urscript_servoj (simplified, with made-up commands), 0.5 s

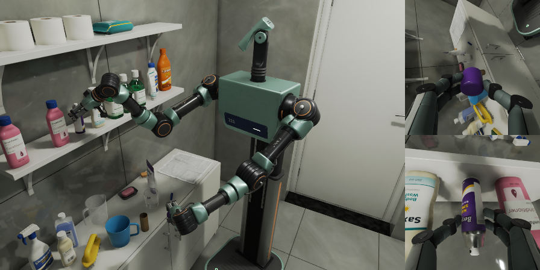R joints 60 14 84 -35 -108 -55, 641 -502 656, 31 -71 -63, 92 39 2, 34, tips 0 -26 144, 12 26 146, -12 26 146. L joints 41 -14 42 -139 100 77, 520 -73 284, -37 -72 -59, 24 54 -81, 33, tips 0 26 145, 12 -24 146, -12 -25 146. Torso joints 880. Camera 1095 618 1135, -65 -59 -47, -67 74 0
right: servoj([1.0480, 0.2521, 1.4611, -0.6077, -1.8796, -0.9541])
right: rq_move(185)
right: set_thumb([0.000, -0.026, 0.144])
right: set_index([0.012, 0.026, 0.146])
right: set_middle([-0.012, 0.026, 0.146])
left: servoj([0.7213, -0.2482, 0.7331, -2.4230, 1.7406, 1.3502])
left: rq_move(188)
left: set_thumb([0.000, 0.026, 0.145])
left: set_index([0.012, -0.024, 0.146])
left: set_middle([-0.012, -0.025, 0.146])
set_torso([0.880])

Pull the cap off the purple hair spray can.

right: servoj([1.0460, 0.2454, 1.4666, -0.6138, -1.8814, -0.9554])
right: rq_move(215)
right: set_thumb([0.000, 0.004, 0.132])
right: set_index([0.012, 0.001, 0.137])
right: set_middle([-0.012, 0.001, 0.138])
left: servoj([0.7227, -0.2474, 0.7337, -2.4223, 1.7421, 1.3501])
left: rq_move(219)
left: set_thumb([0.000, -0.005, 0.132])
left: set_index([0.012, 0.001, 0.137])
left: set_middle([-0.012, 0.000, 0.137])
